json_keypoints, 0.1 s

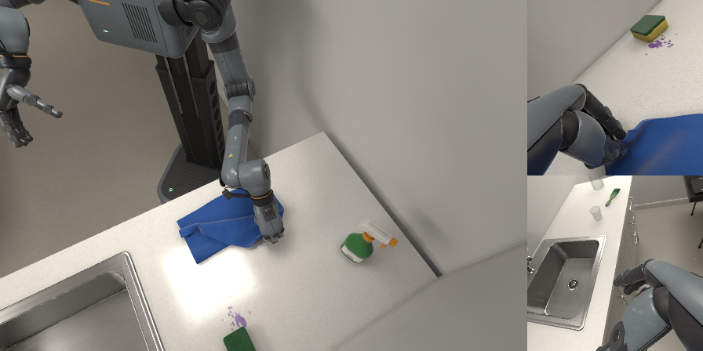R 477 -65 1264, 33 69 -65, 61 -68 -41, 96, tips 17 -13 122, 29 106 124, 6 107 125, -18 107 121. L 475 507 950, 2 3 -100, -75 -66 -4, 0, tips 17 -37 124, 24 -53 125, 6 -52 126, -13 -48 121. Camera 781 560 1890, -47 -11 -88, -28 96 3
{"right": {"points": [437.6, -147.7, 1341.4, 441.7, -25.9, 1287.4, 512.4, -104.6, 1239.8], "thumb": [16.8, -12.7, 121.9], "index": [29.1, 105.9, 123.5], "middle": [5.6, 107.0, 124.6], "ring": [-18.0, 106.8, 121.1]}, "left": {"points": [472.3, 502.6, 1070.0, 467.1, 500.0, 949.7, 482.2, 513.2, 950.5], "thumb": [16.7, -36.7, 124.3], "index": [24.0, -53.5, 125.4], "middle": [5.6, -51.8, 125.9], "ring": [-12.6, -47.7, 120.9]}}

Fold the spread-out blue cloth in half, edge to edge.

{"right": {"points": [436.9, -147.9, 1341.5, 441.1, -26.2, 1287.5, 511.8, -104.9, 1240.0]}, "left": {"points": [447.4, 489.5, 1099.6, 445.0, 491.4, 979.3, 461.4, 502.7, 980.8], "thumb": [22.7, -76.4, 103.6], "index": [22.0, -30.3, 113.5], "middle": [5.6, -38.4, 118.3], "ring": [-13.0, -47.6, 120.9]}}
